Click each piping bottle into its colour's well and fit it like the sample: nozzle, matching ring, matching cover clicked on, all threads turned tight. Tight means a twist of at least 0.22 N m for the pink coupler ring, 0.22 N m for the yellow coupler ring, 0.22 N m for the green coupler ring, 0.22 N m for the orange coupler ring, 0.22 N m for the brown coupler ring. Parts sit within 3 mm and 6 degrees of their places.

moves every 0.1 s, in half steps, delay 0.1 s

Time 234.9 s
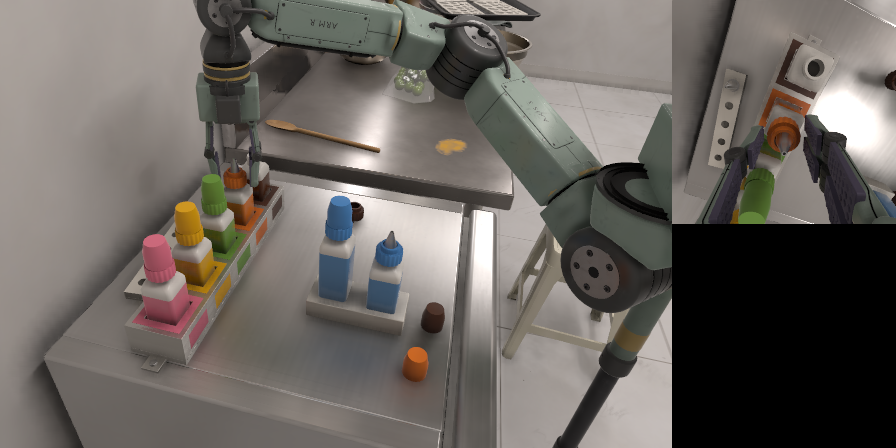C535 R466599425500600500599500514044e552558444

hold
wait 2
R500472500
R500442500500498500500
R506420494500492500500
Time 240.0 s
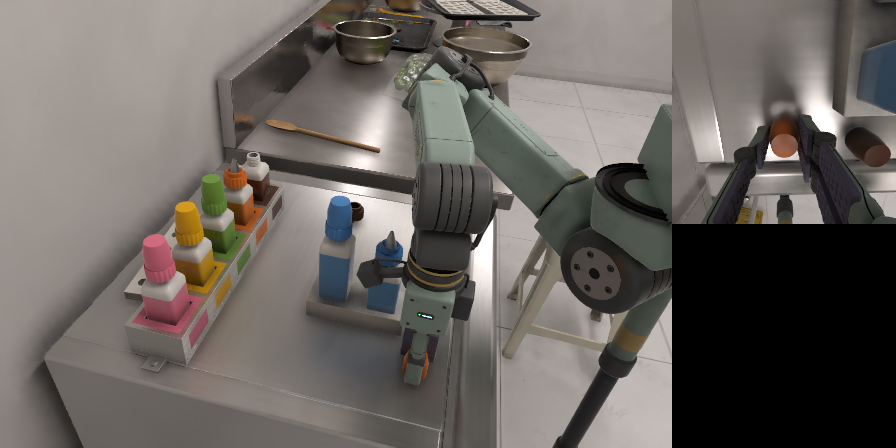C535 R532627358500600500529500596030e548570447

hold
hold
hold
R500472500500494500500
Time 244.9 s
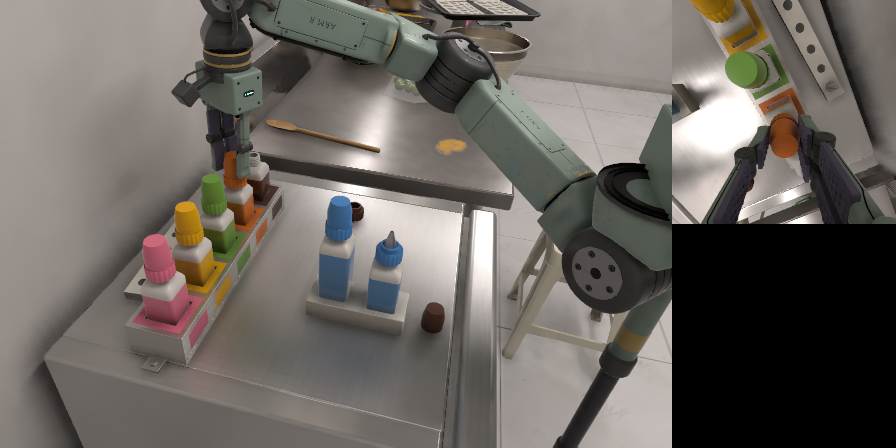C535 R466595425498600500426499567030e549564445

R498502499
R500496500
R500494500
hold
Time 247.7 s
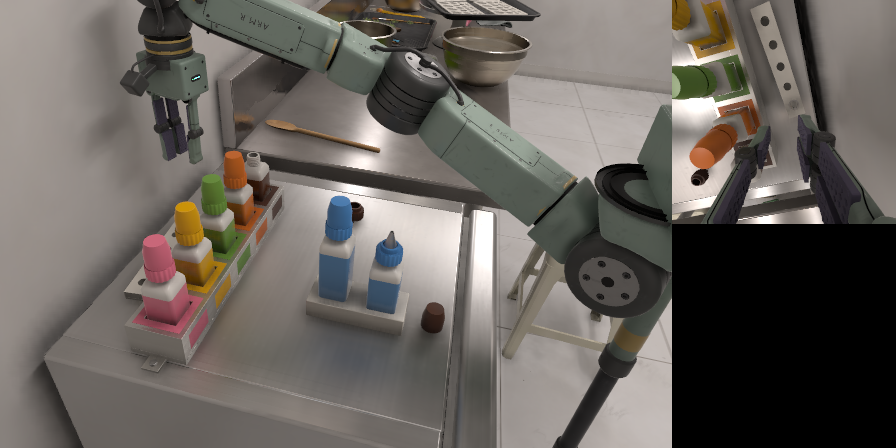C535 R444598432501600499411501546030e528567426

R482590506501486503500
R493572503501488503500
R499548502500490500500
R500524500
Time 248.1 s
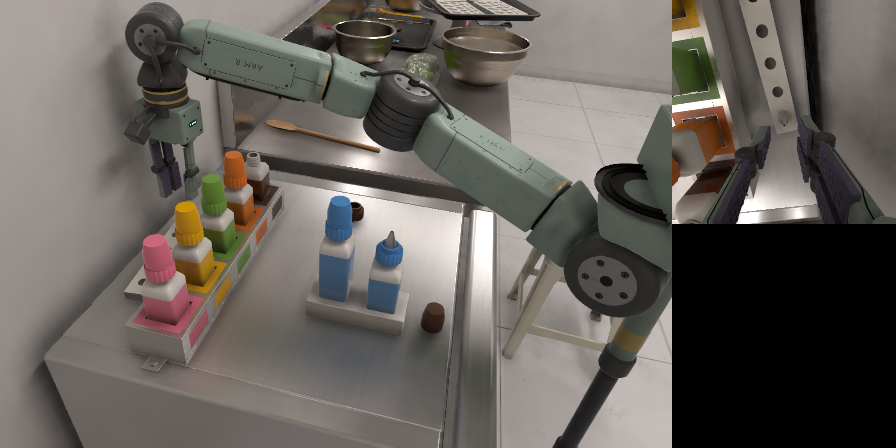C535 R441614433500600500407500538030e529575431

R500508500
hold
hold
R498520499
R498540499
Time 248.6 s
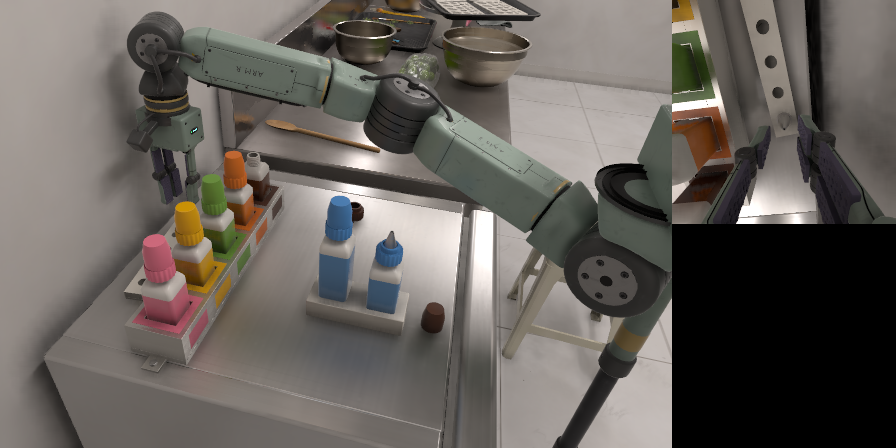C535 R441615433500600500407500538030e529576432

R500544500
R500534500
R500520500
R500510500
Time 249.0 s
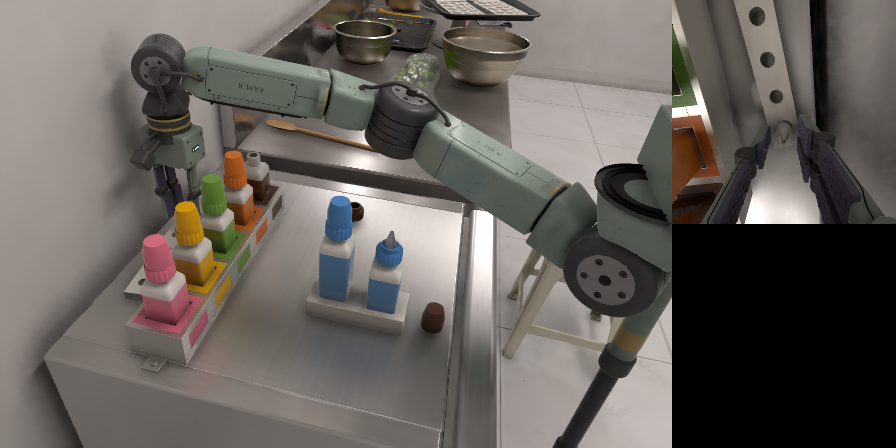C535 R441624433501600500407501538030e530580434

R500504500
hold
R500500500500500500482
hold
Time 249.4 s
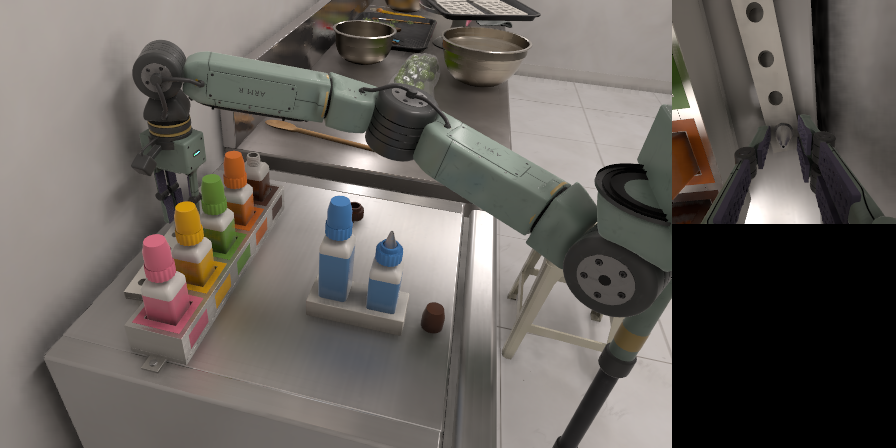C535 R441624433500600500407500538030e530580434

R500500500
hold
hold
hold
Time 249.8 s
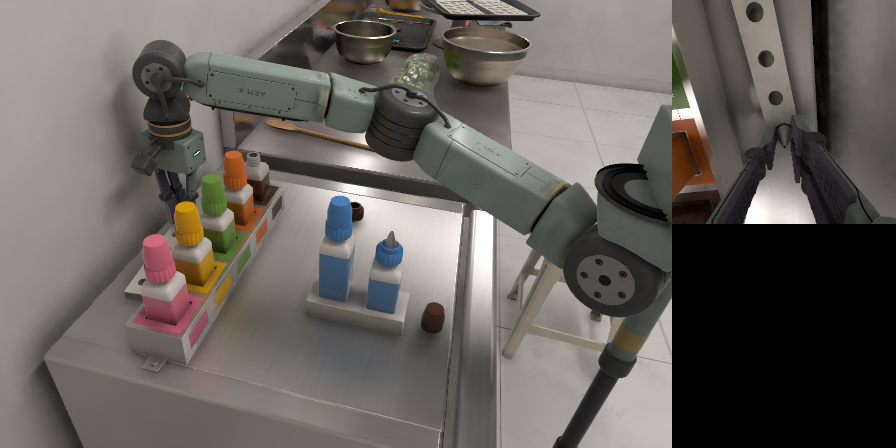C535 R441624433500600500407500538015e530580434

hold
hold
R500474500500494500500
R503448499500490500500
R509428501500486500500
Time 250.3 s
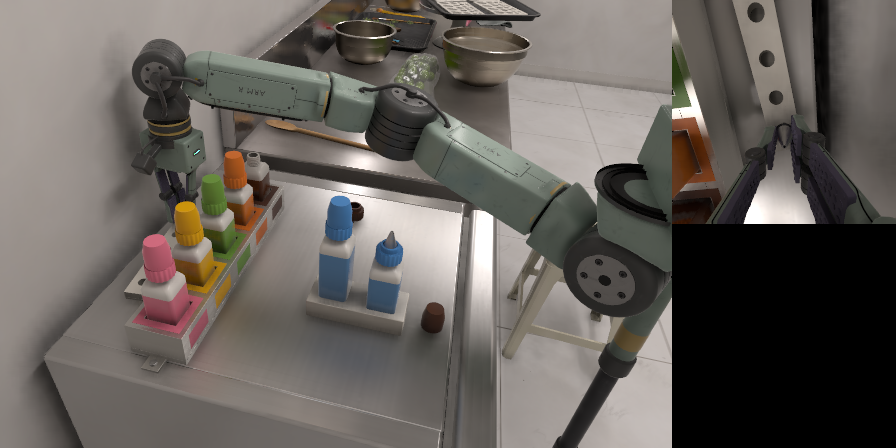C535 R441621433500600500406500535015e529578433

R519422507500484500500
R537420516500482500500
R555422522500482500500
R570428524500482500500
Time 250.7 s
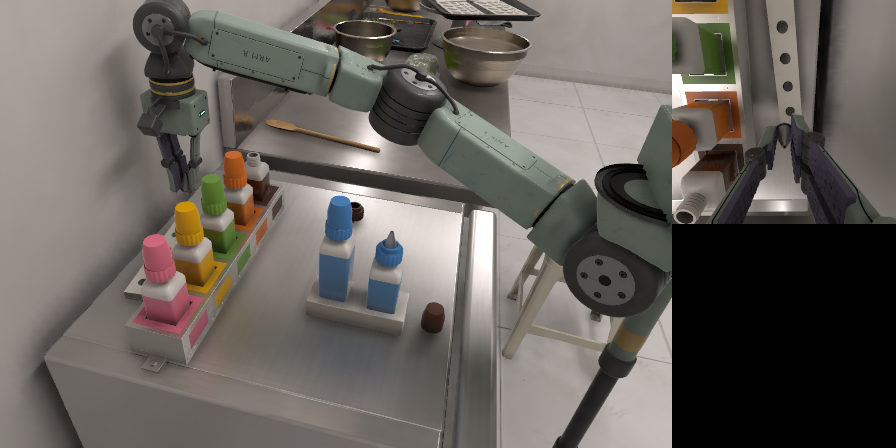C535 R447604435500600500403500523015e535569435

R576438526500484500500
R578444530498484499500
R574452529499482497500
R556474520499484497500
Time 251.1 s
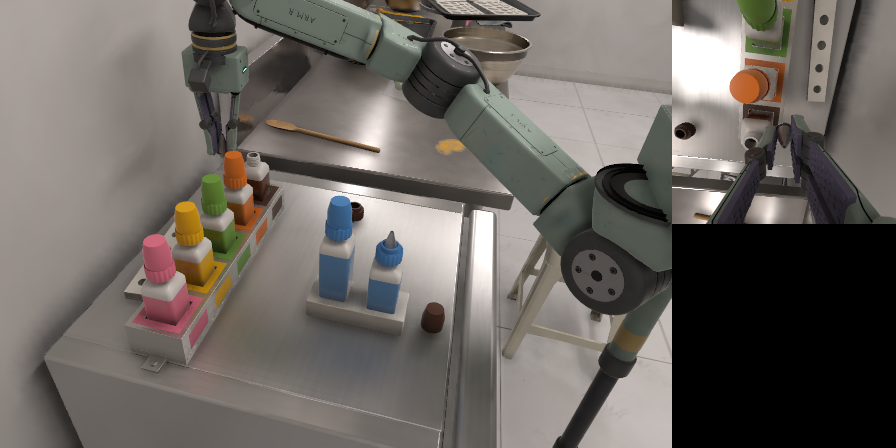C535 R463591441499600500401499511015e549563444

R539492513499488497500
R521500508
hold
hold
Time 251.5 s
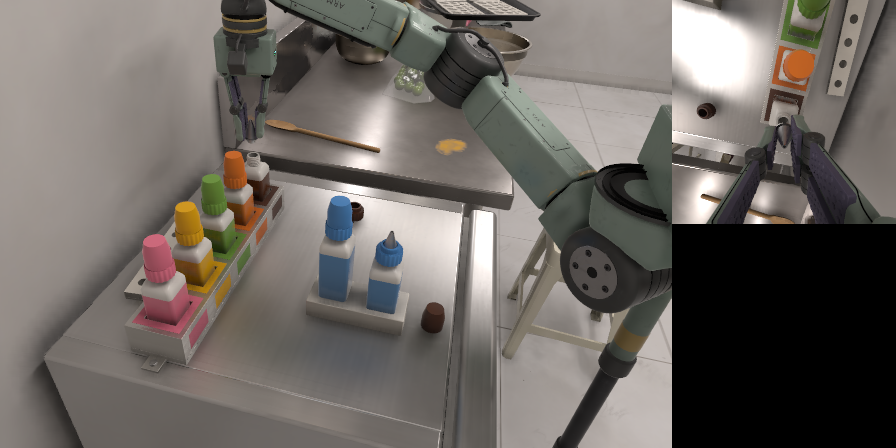C535 R471588443500600500400500503015e553563447

hold
R500516500
R500530500
R500534500
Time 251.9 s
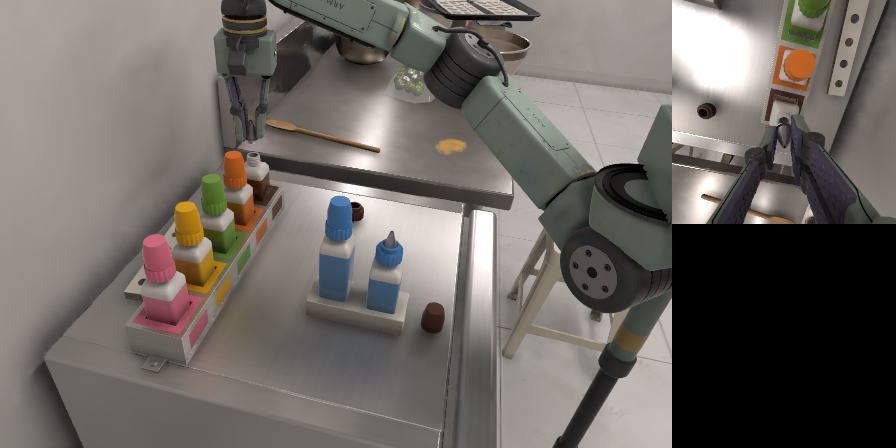C535 R471590443500600500400500504015e554564448

R500528500
R500520500
R502514501
R500508500
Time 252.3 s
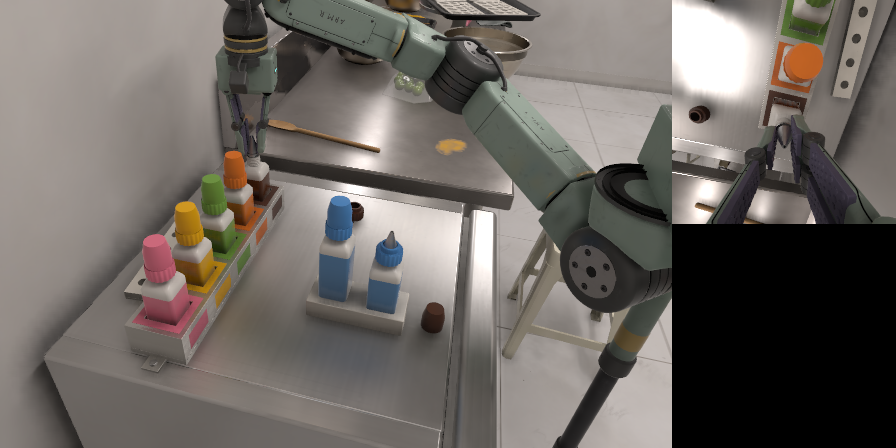C535 R471596443500600500400500504015e555567450

R500504500
hold
hold
R500502500500500500512
hold
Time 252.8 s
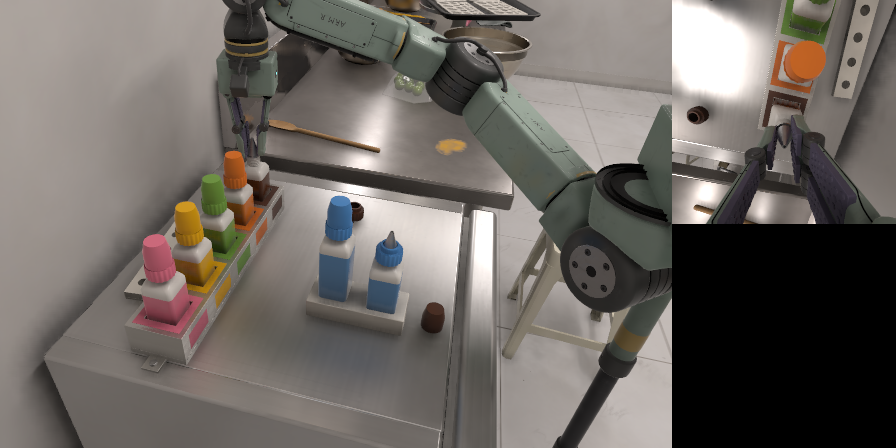C535 R471596443500600500400500504015e555567450

hold
hold
hold
hold
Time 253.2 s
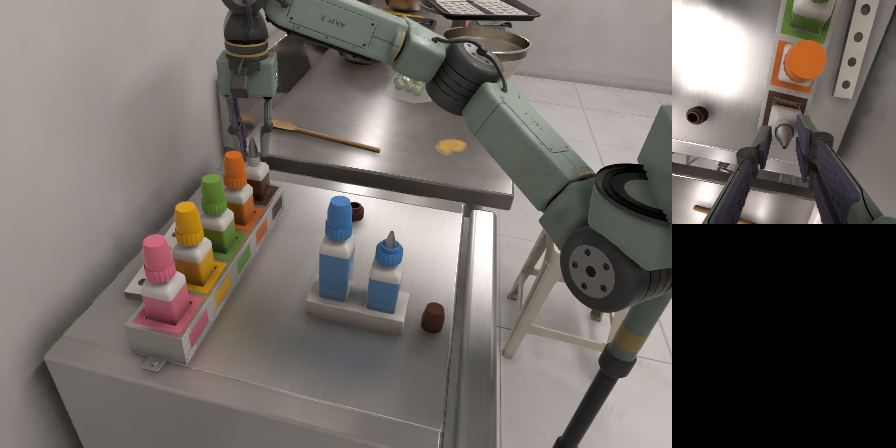C535 R471597443500600500400500504027e555567450

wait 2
R500472500500494500500
R503446499500488500500
R510438499500484500500
R521448501500484500507
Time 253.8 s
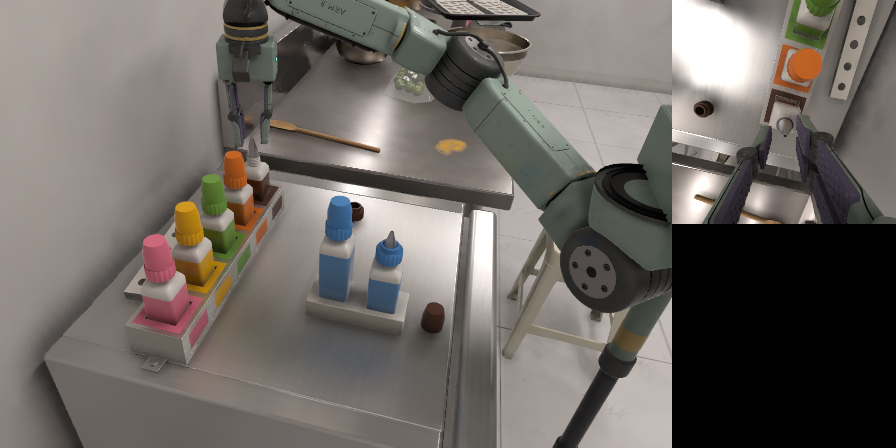C535 R472588443500600500400500496027e554563447

R540474504500482500500
R560504506500480500514
R573536508500480500500e579516544
R580556507500482500510e593516544
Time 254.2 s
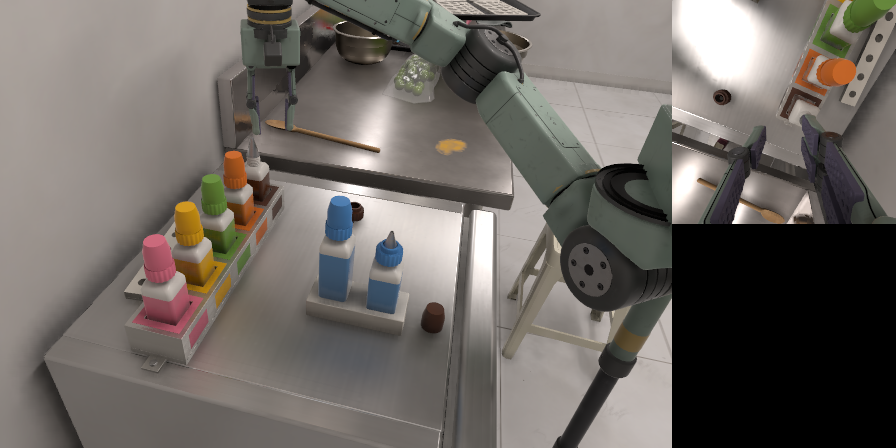C535 R483587444500600501402500482042e566563453

R586566506498482499500e596526543
R586570506498482499500e592534538
R586572506498482499500e597518525
R584572505498480499500e596522520
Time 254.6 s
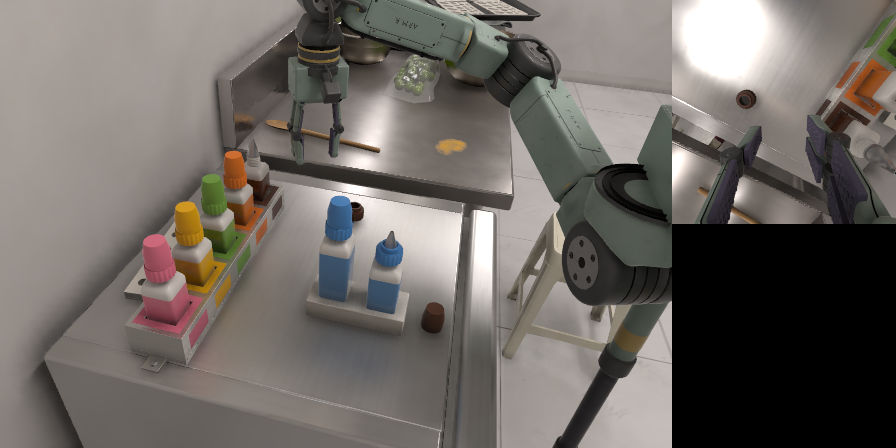C535 R502602445499600501405500469049e587568461

R575572504498480499500e581534517
R558572505498482499500e560540514
R537564504499484497500e543522506
R519546500498488499500e527498498
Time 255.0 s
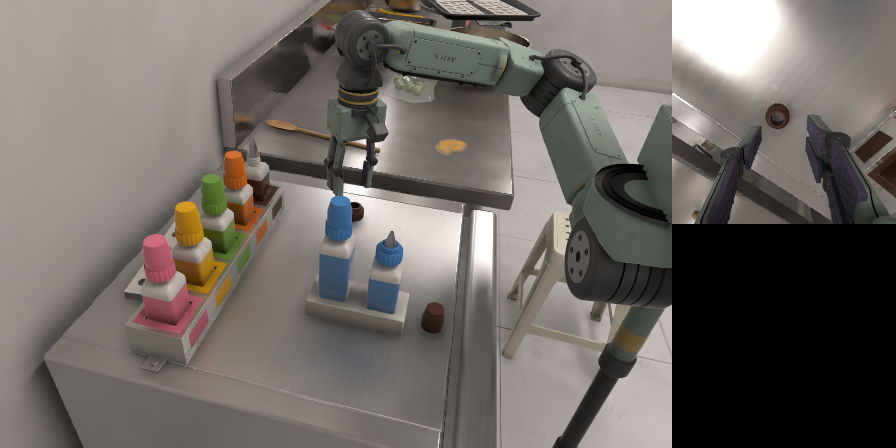C535 R514617446500600500410500455049e601574463

R507524500e514490497
R502508501500498500500
hold
hold
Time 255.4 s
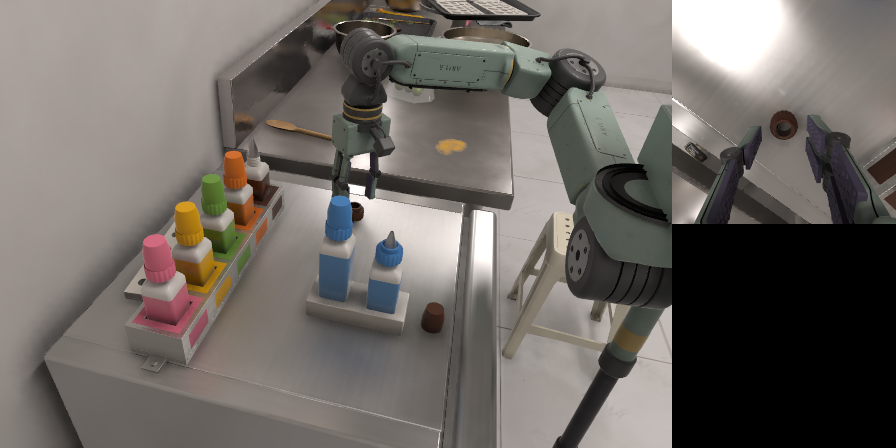C535 R515621446500600500412500453049e603573463

R500516500
R500530500
R500532500
R500526500
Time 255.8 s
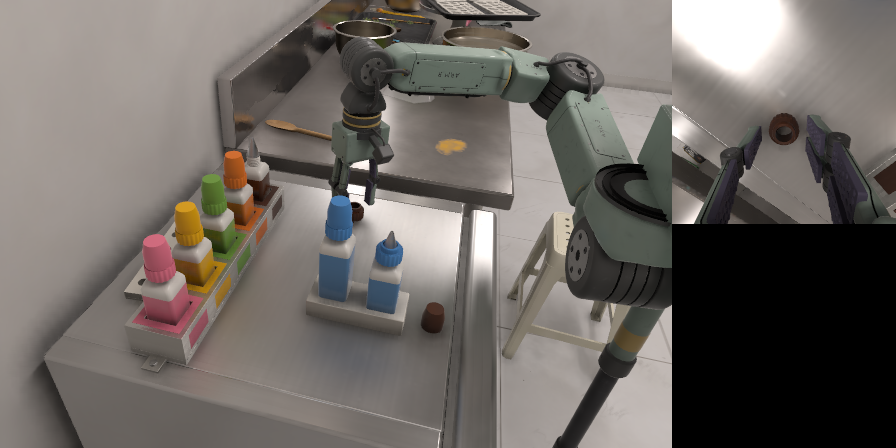C535 R515625446500600500412500453049e603576463

R500518500
R500510500
hold
hold
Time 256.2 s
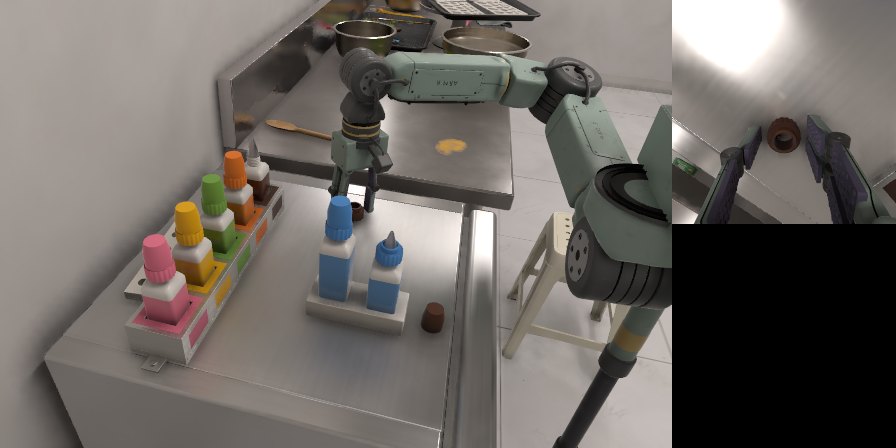C535 R515628446500600500412500453049e604577464

R500500500500500500478
hold
hold
hold
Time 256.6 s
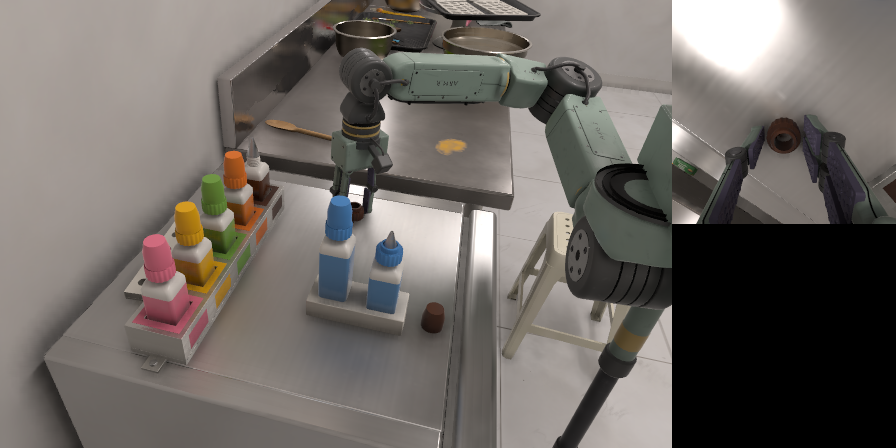C535 R515628446500600500412500453035e604577464

hold
hold
R500502500500500500492
hold
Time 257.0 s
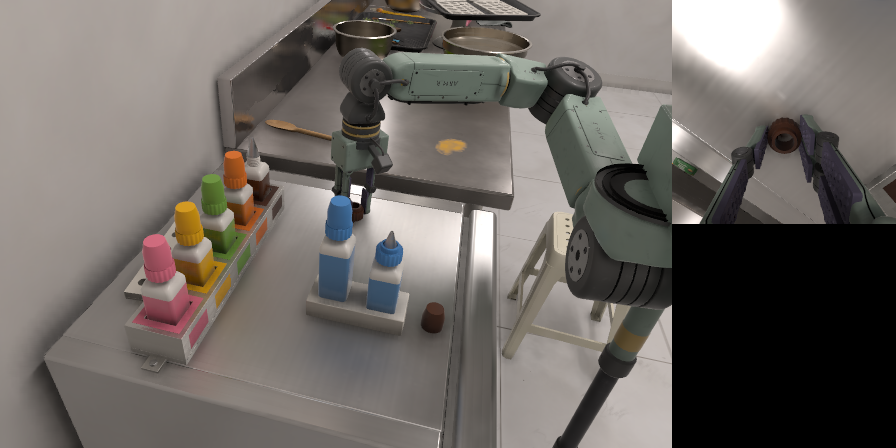C535 R515628446500600500412500453034e604577464

hold
hold
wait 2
R500476500500494500500
R497448501500490500500
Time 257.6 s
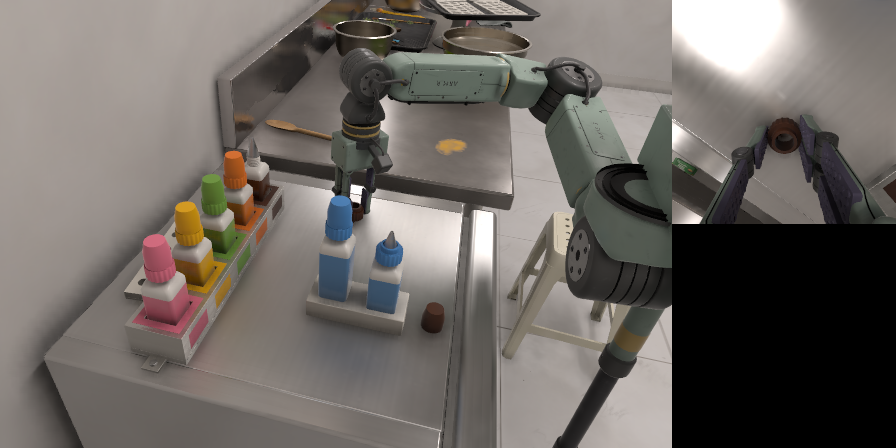C535 R515626446500600500413500451034e604576464

R488424500500486500500
R476418497501482498500
R460416496501480498500
R447424495500482500500
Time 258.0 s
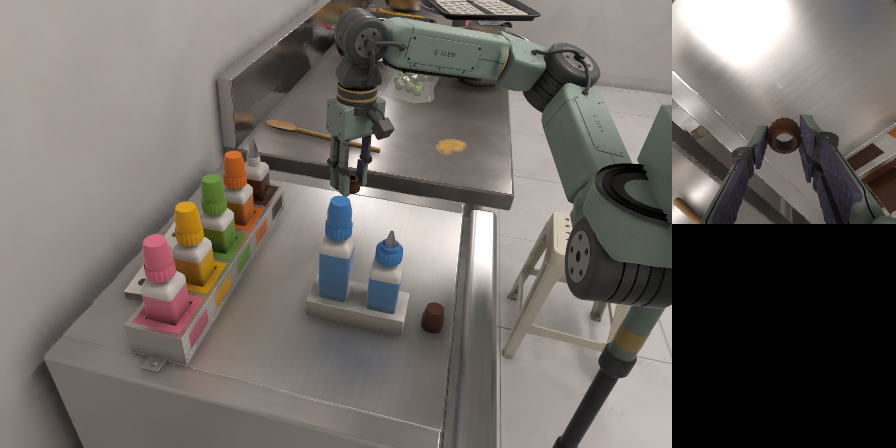C535 R510609446500600500419500441034e596569462

R432430496500482500500
R423434495500482500500
R417436493502480501500
R417438493502480501500
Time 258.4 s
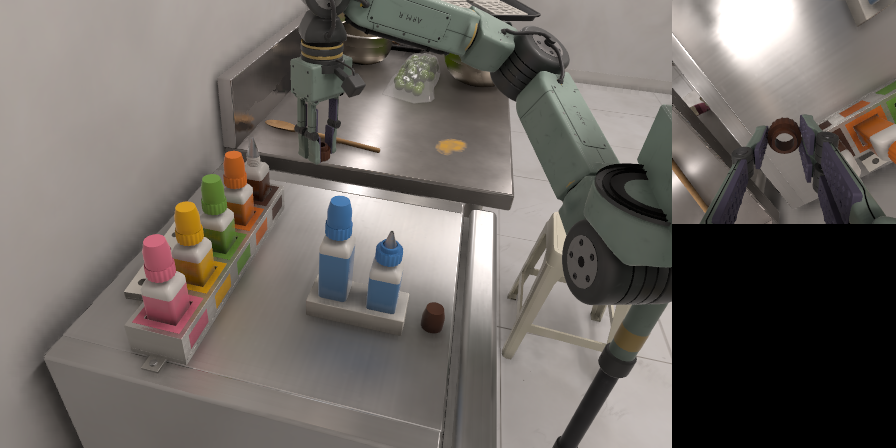C535 R494594445501600500429500430034e578562457

R417440493502482501500
R419444494501482503500
R425456496501482503500
R437474496502482501500
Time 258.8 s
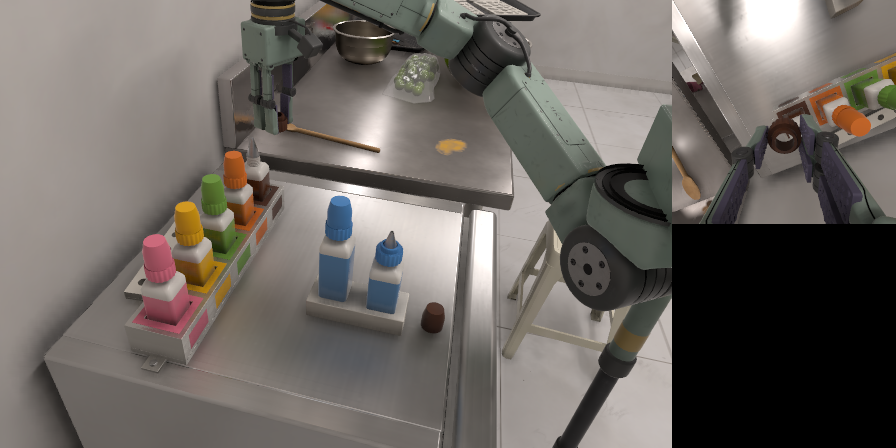C535 R477582443500600499439499421034e559558448

R454500498502484501500
R477520500502488501500
R491518504502492501500
hold
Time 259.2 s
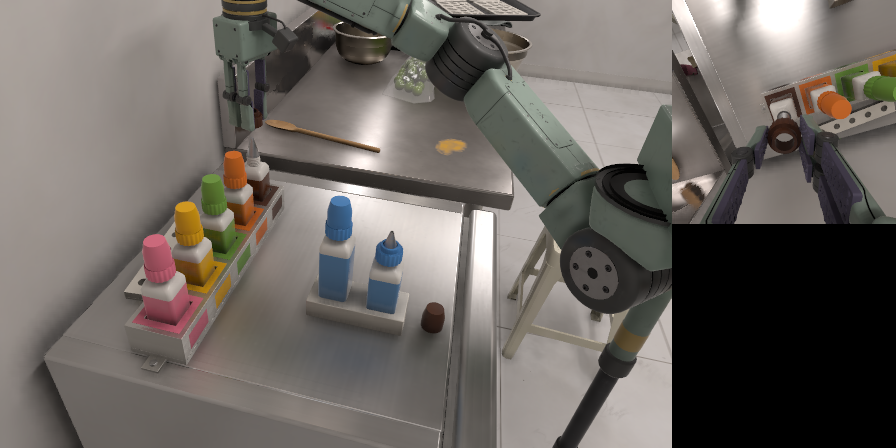C535 R471583443500600500447500415034e553559444

hold
hold
R502522501
R503544499
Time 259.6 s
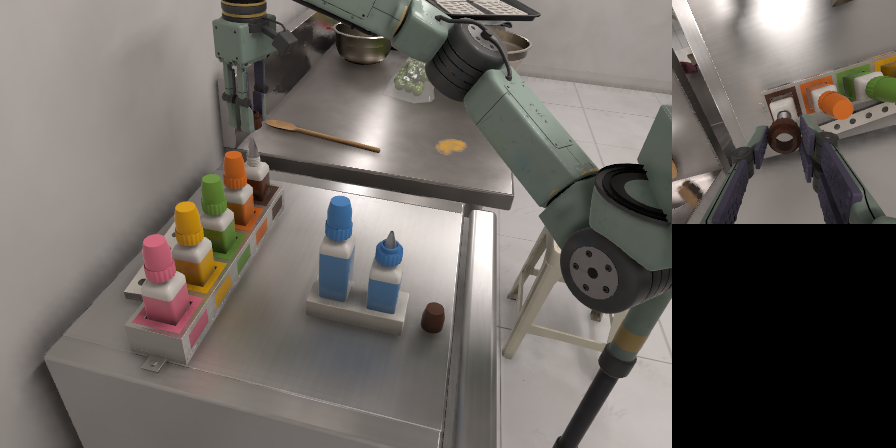C535 R471585443500600500447500415034e553560445

R502550501
R500546500
R500536500
R500526500
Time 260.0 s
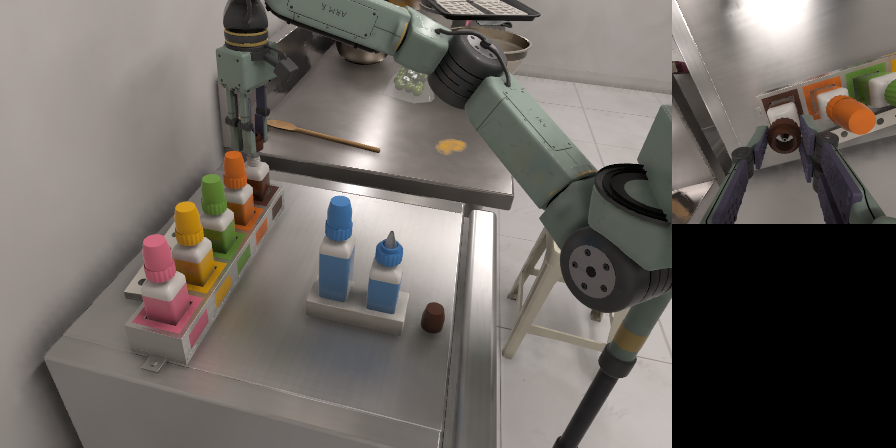C535 R471595443500600500447500415034e555564449

R500518500
R500514500
R500508500
hold
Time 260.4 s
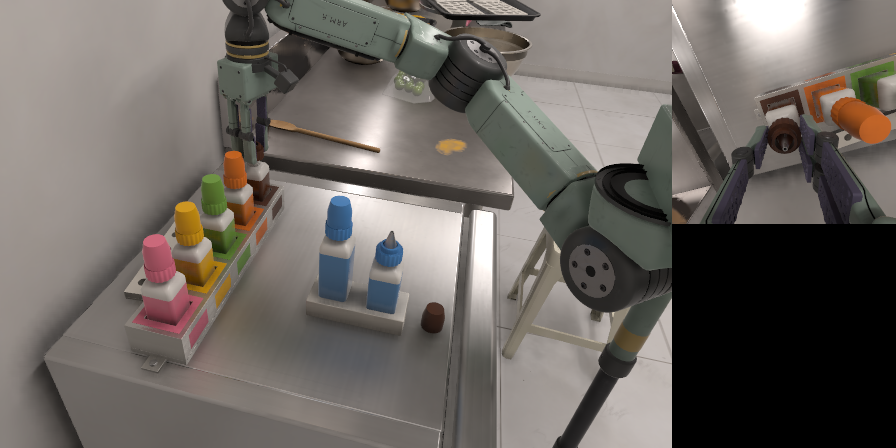C535 R471597443500600500447500415034e556566450

hold
R500506500500544500500
R500506500500588500500e507486497
R500506500500602500500
R500506500500604500500
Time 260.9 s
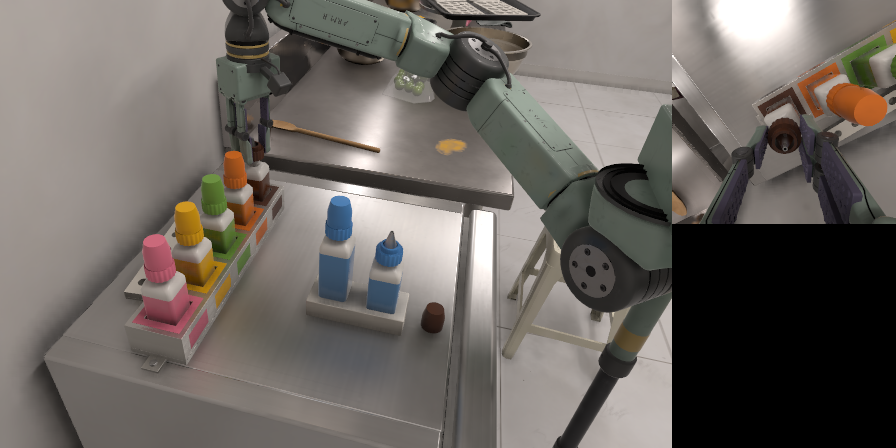C535 R471597443500600500418500443034e557563449

R500506500500608500500
R500506500500604500500
R500504500500604500500
R500504500500608500500e508476491
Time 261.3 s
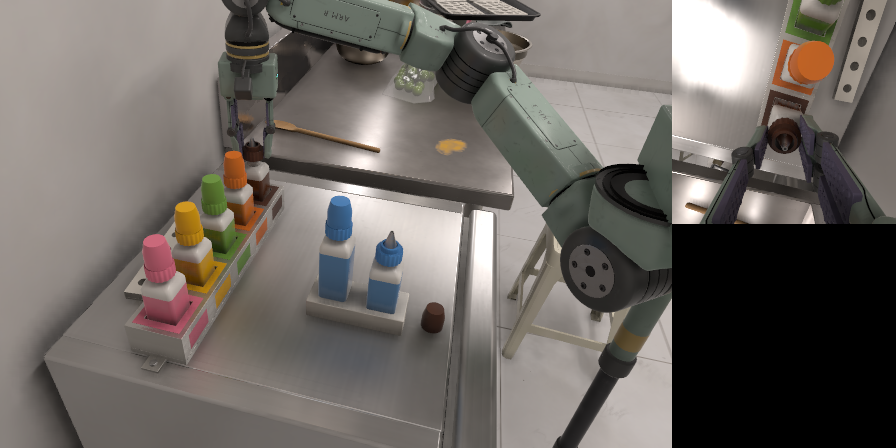C535 R471597443500600500401500517034e558560448

R499504502500608500500
R499504502500608500500e502500501
R500504500500604500500
R500504500500606500500
